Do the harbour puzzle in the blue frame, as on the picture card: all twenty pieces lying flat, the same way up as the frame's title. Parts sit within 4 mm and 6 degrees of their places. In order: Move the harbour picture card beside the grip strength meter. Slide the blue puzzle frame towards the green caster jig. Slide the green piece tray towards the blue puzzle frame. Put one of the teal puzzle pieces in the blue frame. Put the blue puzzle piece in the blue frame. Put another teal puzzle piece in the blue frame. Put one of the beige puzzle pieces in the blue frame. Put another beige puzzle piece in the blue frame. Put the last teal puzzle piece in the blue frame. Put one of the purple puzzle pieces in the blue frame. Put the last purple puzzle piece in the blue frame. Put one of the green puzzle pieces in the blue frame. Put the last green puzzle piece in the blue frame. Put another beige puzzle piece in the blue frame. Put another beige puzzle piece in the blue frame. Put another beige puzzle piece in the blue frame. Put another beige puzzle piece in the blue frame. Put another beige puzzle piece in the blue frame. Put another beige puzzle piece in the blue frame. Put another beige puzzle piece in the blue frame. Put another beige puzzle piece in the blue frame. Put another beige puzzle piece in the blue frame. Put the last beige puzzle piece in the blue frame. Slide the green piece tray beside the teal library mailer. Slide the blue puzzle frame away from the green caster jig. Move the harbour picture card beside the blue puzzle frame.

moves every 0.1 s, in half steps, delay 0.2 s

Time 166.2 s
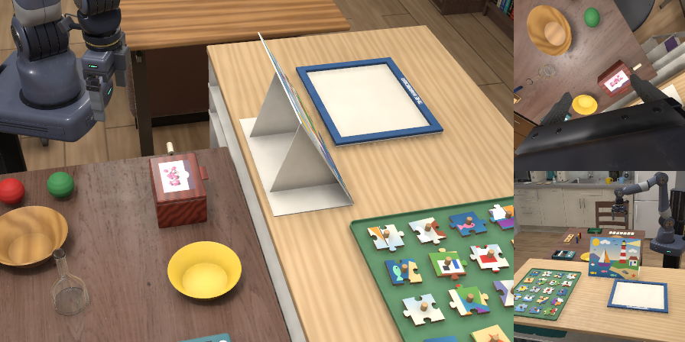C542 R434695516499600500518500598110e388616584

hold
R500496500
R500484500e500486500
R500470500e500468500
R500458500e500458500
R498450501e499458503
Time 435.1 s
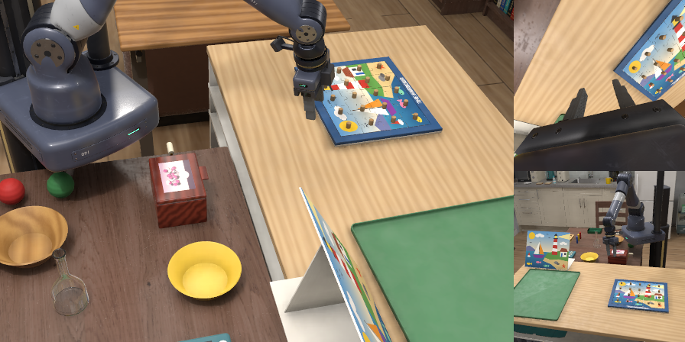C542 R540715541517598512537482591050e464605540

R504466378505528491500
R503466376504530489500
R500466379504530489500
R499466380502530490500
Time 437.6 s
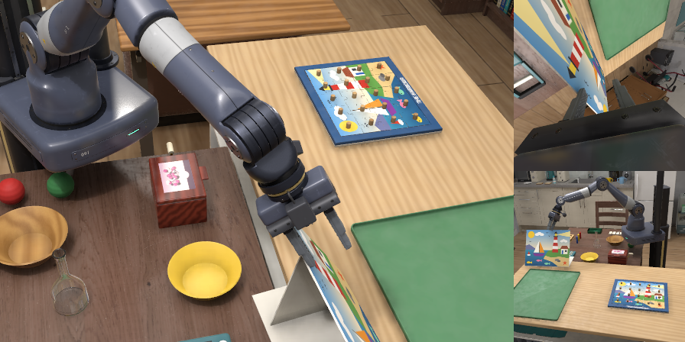C542 R534689415551584480586452520050e450616488

R495498504
hold
hold
hold
R501496502
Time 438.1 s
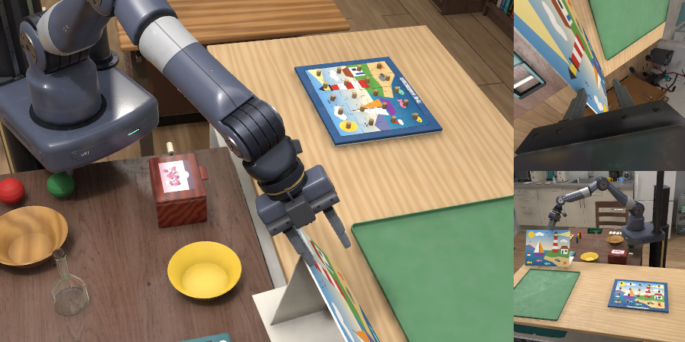C542 R534689415551584480586452520050e450616488

R503492503
R504490505
R504488505
R500486504
R495486504
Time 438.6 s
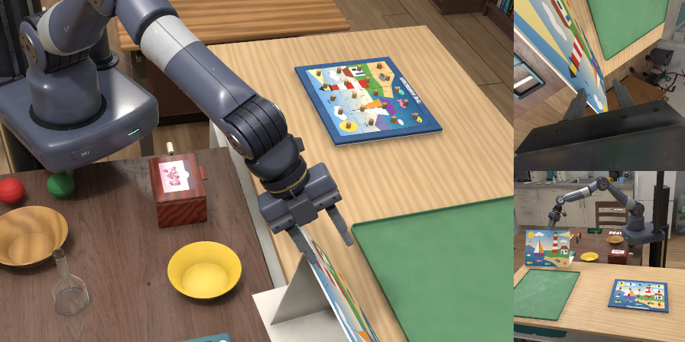C542 R535688415551584480586452520050e451616489

R486486504
R478486501
R475492489500494500500
R474500477500488500500
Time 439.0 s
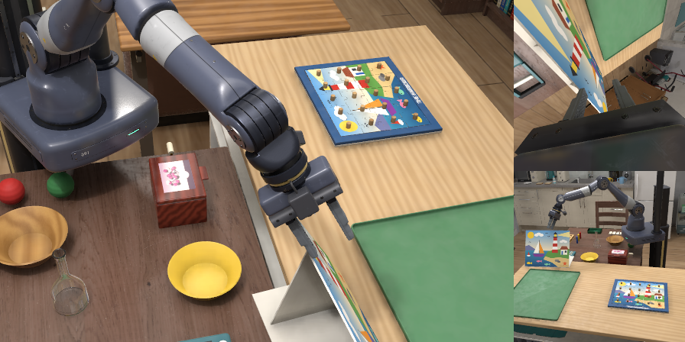C542 R534686416551584480586452520050e450614490

R477512469502486499500
R482516471500488500500
R490512483500492500500
R496502495
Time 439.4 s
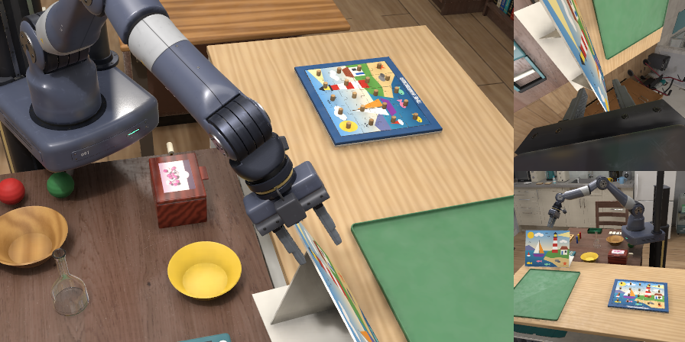C542 R529686412553584484584452526050e447616486

hold
hold
R503514497500500500486
R507528492
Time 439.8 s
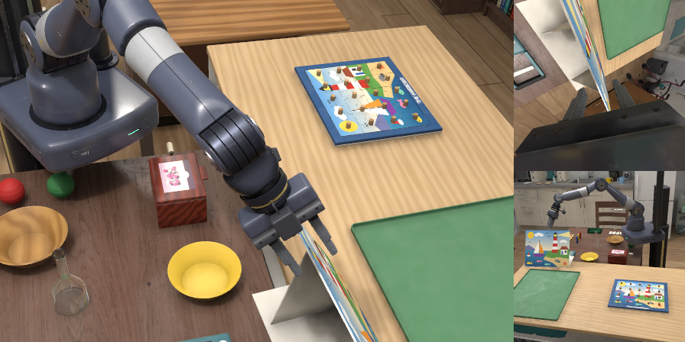C542 R528688409553584486583452529050e447618484

R518540492
R525544493
R526544495
R524536496
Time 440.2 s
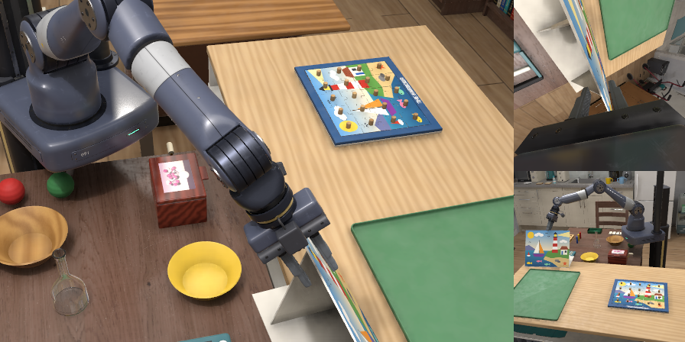C542 R532696407553584486583452529036e451625481

R516524497
R508514499
R502506499
hold
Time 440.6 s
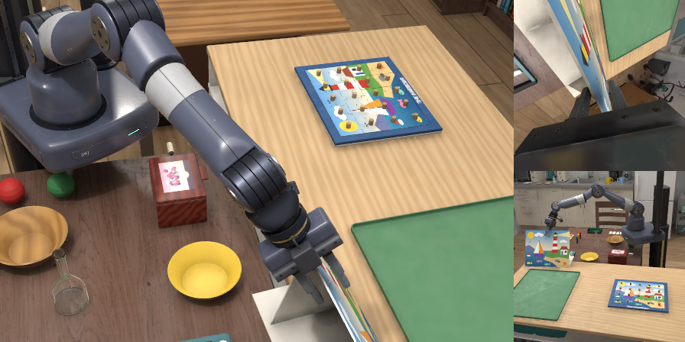C542 R536702407553584486583452529036e454630479

hold
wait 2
R498498501499500498464
hold
hold
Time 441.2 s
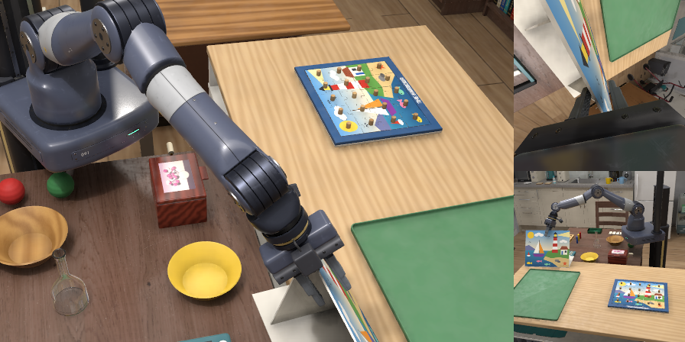C542 R536703406553584486583452529036e454631479

hold
hold
hold
R496498502
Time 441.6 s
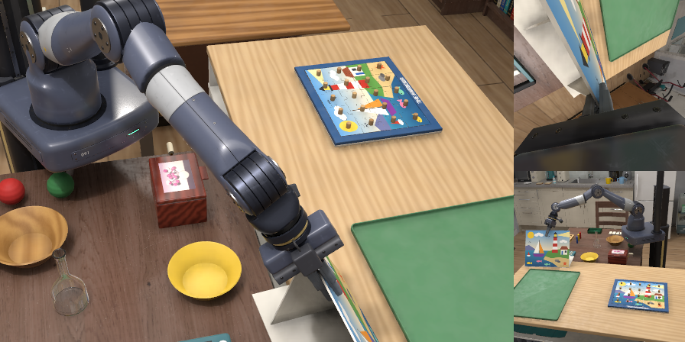C542 R536703406554583486582452529003e454630479

R498492501499500503500
R498482505
R498474514
R497472528
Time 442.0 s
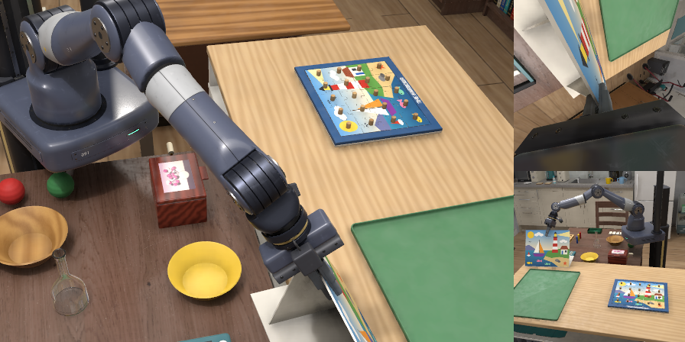C542 R536702407553584486583453529003e454630479

R496472544499502498500
R492476561
R489482577502502499500
R486490585
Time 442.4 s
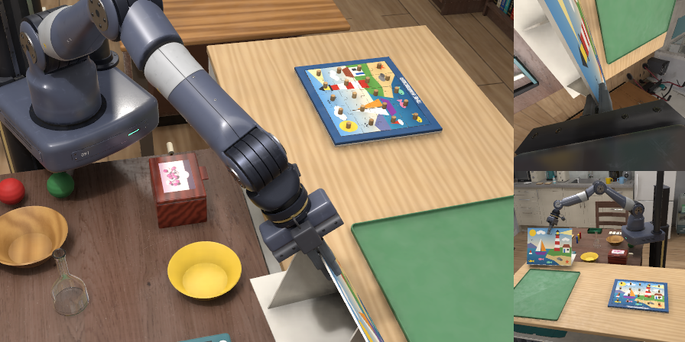C542 R536697414553583485583452529003e453623483

R483494589502502499500
R480496588500504500500
R479498589
R479498589503502501500
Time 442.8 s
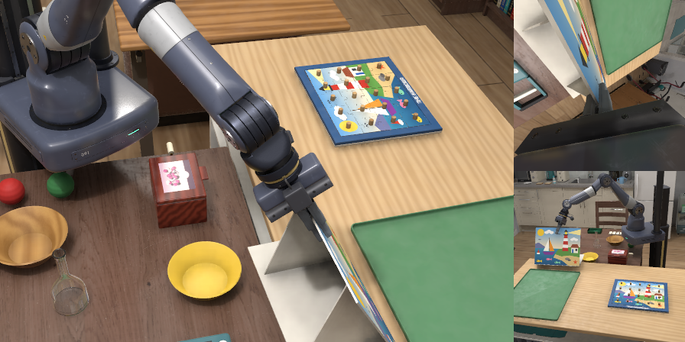C542 R533695435553583483584452526003e448607498

R479498589
R479498589502502499500
R479498590
R479496589500502500500
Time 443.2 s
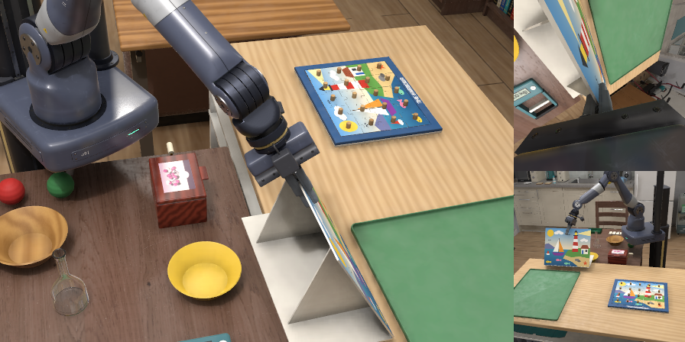C542 R529696454553583483584452525003e444598509

R479496589501504502500
R479498589
R480498588502502499500
R480498588
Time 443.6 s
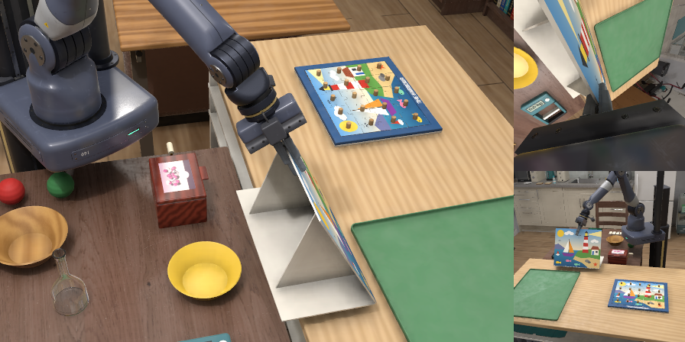C542 R525695471552584481585453523003e440594517

R479496590502502499500
R479498589
R479498589500502500500
R480498588
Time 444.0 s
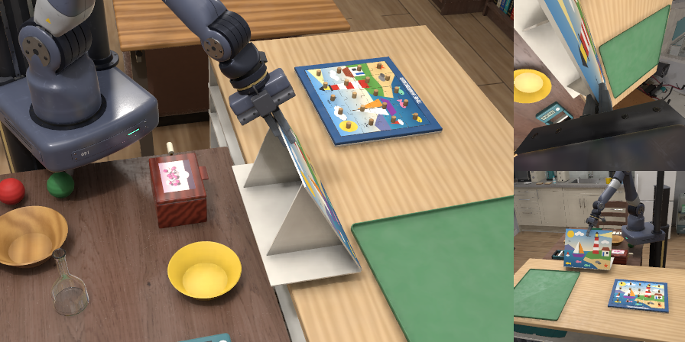C542 R521695493552583481585452521003e433588529

R479498590502502499500
R483498593
R489500597
R497504596
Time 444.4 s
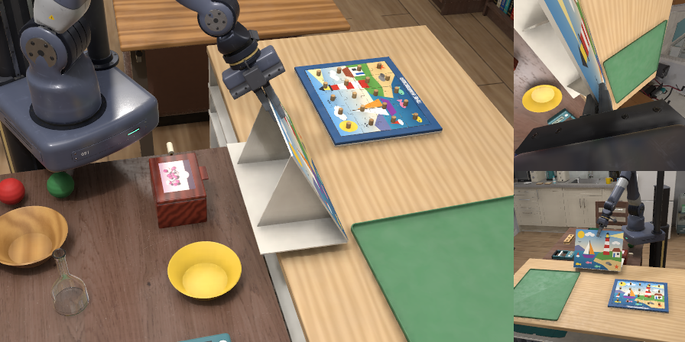C542 R517695511551583480586452520003e429587535

R506508592
R514510579
R518516564
R514518546
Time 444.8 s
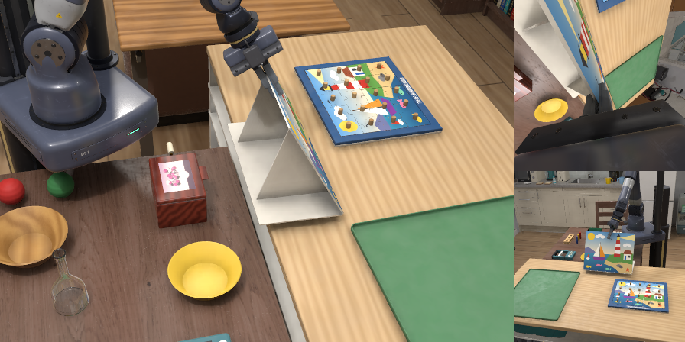C542 R519697533551583479586452520003e430587543

R512518532
R508516518
R503512507
R499506503
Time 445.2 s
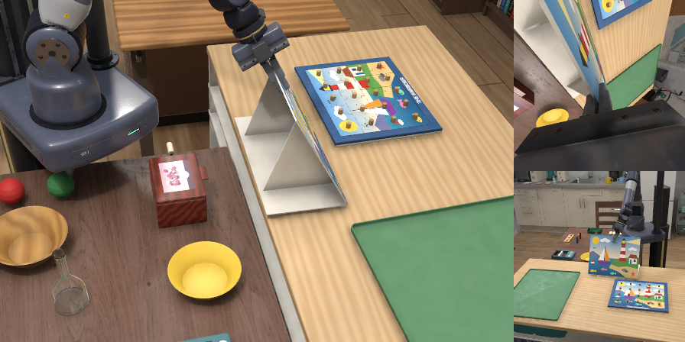C542 R522702541551583480585452520003e436589546

R497504499
R497504499
hold
hold
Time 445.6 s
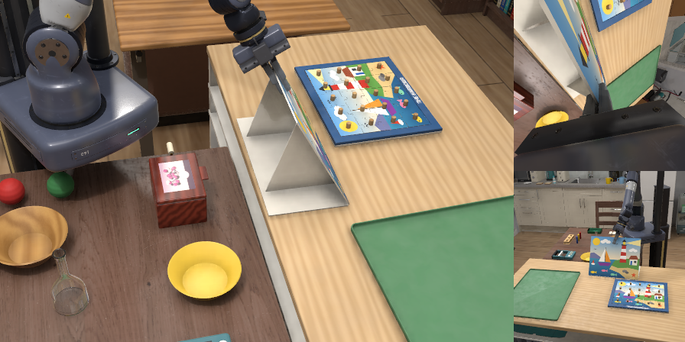C542 R522702541552583480585451520003e437589546

R497504499501500502540
R497504499501500502540
R499504498499500503540
R499500498501500502540
R497498499500500500537
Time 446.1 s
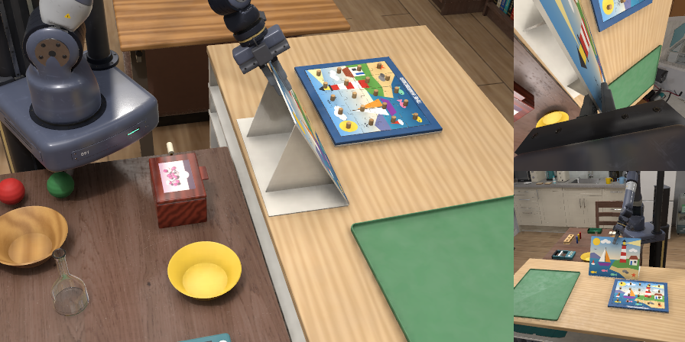C542 R522703541552583480585451520015e437589546

hold
hold
hold
hold
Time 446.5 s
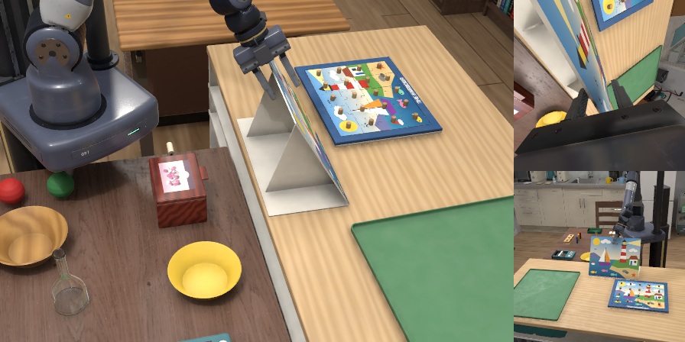C542 R522703541552583480585452520055e438589546

hold
R493492499
R484478503
R473460508
R464444512
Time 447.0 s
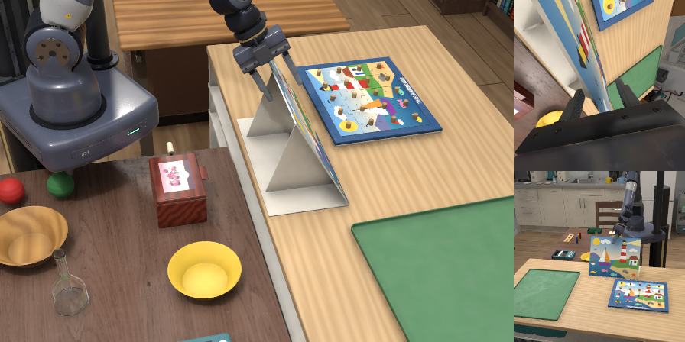C542 R522702541552583480585452520061e437589546

R458432514
R456420515
R460416514
R466420511
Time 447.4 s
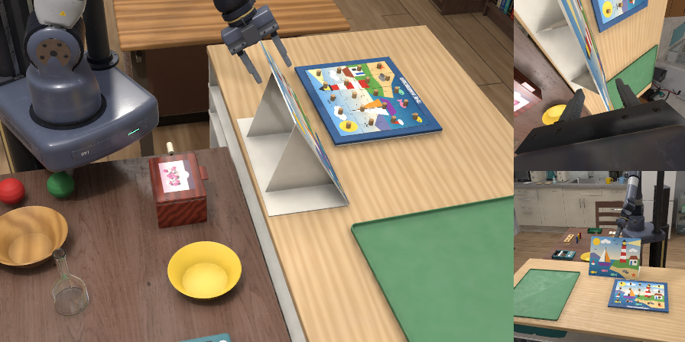C542 R514689544552583480585452520061e417584544

R477442508501498502500
R490474502
R499494498
hold
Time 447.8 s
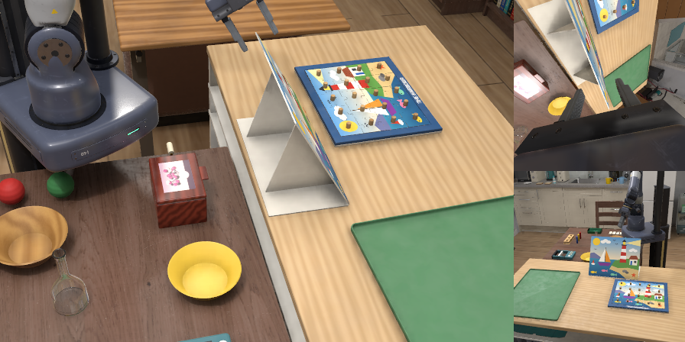C542 R508675547552583480585452520061e406583542

hold
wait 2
R500500496
hold
hold
